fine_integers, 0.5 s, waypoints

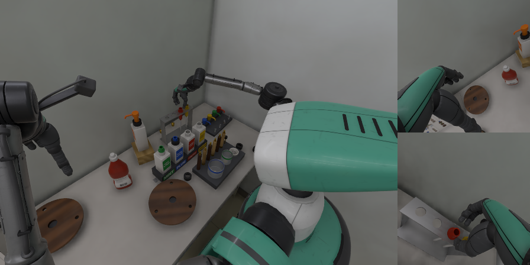R 692 -224 219, 0 0 -100, 100 0 0, 34, tips 15 22 125, 23 71 126, 6 71 125, -10 40 66, -22 39 59. L 481 352 472, 0 -1 -100, -100 0 0, 96, tips 15 12 123, 21 -106 124, 4 -106 125, -13 -107 122, -28 -104 102. Base. Camera 97 348 800, 45 -57 -69, -74 -67 7
69185,-22417,21929,-22254,-22171,-12,3366,1455,2219,12453,2343,7090,12561,596,7081,12499,-974,4026,6590,-2160,3886,5946,48142,35192,47170,22159,-22172,77,9600,1504,1202,12308,2110,-10566,12423,398,-10620,12530,-1255,-10691,12154,-2815,-10437,10222,0,0,0

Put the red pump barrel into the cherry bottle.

69185,-22417,19129,-22267,-22109,23,3364,1467,2211,12455,2341,7095,12559,593,7086,12495,-984,3936,6508,-2093,3961,5864,48130,35208,47117,22213,-22197,-23,9600,1504,1202,12308,2110,-10566,12423,398,-10620,12530,-1255,-10690,12154,-2815,-10436,10222,-32,-24,0
